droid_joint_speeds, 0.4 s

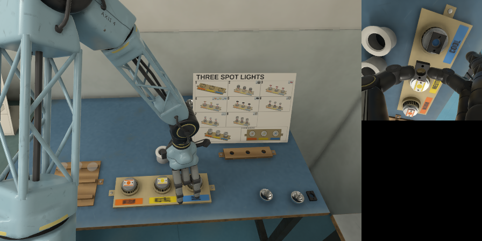R joints 1 39 -34 129 52 27 89, 483 -250 72, 1 0 -100, -98 -22 -1, 21, tips 0 -24 158, 30 94 176, 0 20 159, -30 95 176. Torso joints 540. Base. Camera -16 -194 873, 69 -7 -72, -8 -100 2

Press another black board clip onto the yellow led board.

[-0.28, -0.04, -0.03, 0.21, 0.29, -0.10, 0.39, 0.96, 0.000, 0.000, 0.000, 0.000, 0.000, 0.000, 0.000, 0.000, 0.000, 0.000, 0.000, 0.000, 0.002, 0.000, 0.000, 0.000]
